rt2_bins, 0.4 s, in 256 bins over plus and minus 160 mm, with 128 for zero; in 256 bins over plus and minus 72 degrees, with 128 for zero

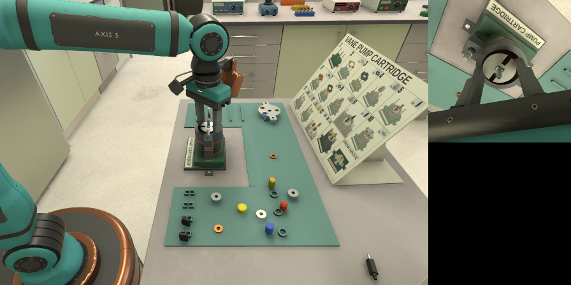R 587 158 107, 0 0 -100, -74 67 0, 47. Camera 609 -406 496, -1 78 -63, 100 0 -1

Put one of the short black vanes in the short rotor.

0 128 128 129 128 128 128 111
